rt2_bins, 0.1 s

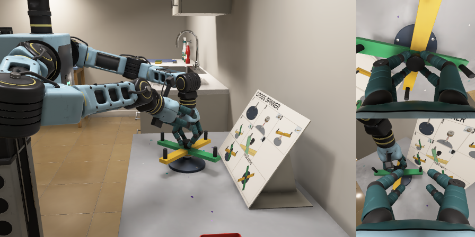R 471 -156 230, 65 57 -50, 66 -75 1, 46, tips 19 -31 131, 19 31 131, -19 31 131, -19 -31 131. L 516 11 94, 0 0 -100, -81 58 0, 16, tips 19 16 130, 19 -17 130, -19 -16 130, -19 16 130. Base. Camera 320 -1037 502, 15 95 -29, 99 -15 1

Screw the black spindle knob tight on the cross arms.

0 128 128 128 128 128 128 150 128 128 128 128 128 128 128 128 128 128 128 128 128 128 128 128 128 87 251 128 128 128 128 128 128 128 128 128 128 128 128 128 128 128
